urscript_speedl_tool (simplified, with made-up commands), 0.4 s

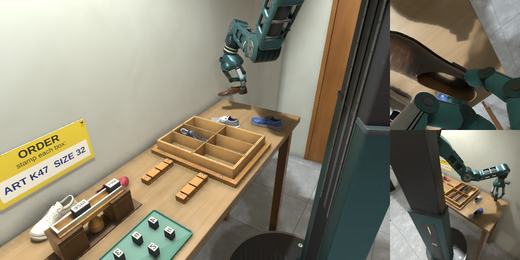R 177 414 1097, 34 94 -7, 92 -35 -19, 30, tips 0 30 107, 18 10 153, -16 9 153. Base. Camera 1356, -3 49 87, 100 6 0

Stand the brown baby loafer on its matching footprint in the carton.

speedl(in_tool([-0.002, -0.003, -0.001, 0.00, 0.00, 0.00]), a=5)
rq_move(229)
set_thumb([0.000, 0.000, 0.000])
set_index([0.000, 0.000, 0.000])
set_middle([0.000, 0.000, 0.000])
set_base([-0.226, -0.021, 0.472])
